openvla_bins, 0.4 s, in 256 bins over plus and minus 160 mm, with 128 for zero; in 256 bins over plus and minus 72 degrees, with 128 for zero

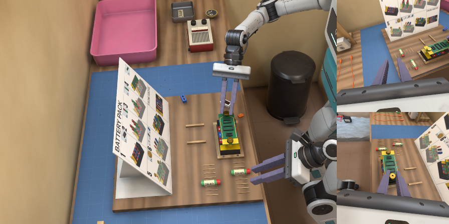R 209 -4 1509, -11 99 10, -97 -13 22, 21. L 258 186 1241, -66 37 65, 20 -75 64, 30. Base. Camera 1266, -9 -66 -75

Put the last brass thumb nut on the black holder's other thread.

128 130 130 128 128 128 0 128 128 128 128 128 128 59 128 128 128
